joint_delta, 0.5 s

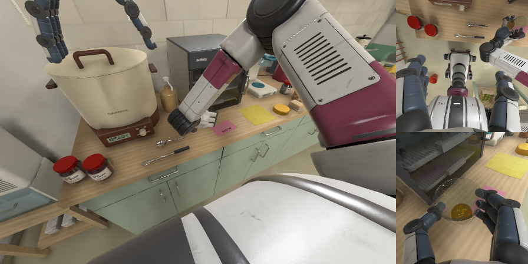R joints 124 15 34 114 62 85 60, 578 -282 88, 55 -67 -50, -77 -64 0, 58, tips 0 -41 145, 23 33 147, 0 34 147, -23 31 147. L joints 152 4 62 69 -30 -97 144, 460 -5 417, 0 0 -100, 0 -100 0, 126, tips 0 76 145, 23 -74 147, 0 -74 147, -23 -74 147. Torso joints 221. Camera 140 -35 468, 65 -30 -70, -42 -91 0

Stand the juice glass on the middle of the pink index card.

R504568457488564535537485t500523496i500487498m500488498r500486497
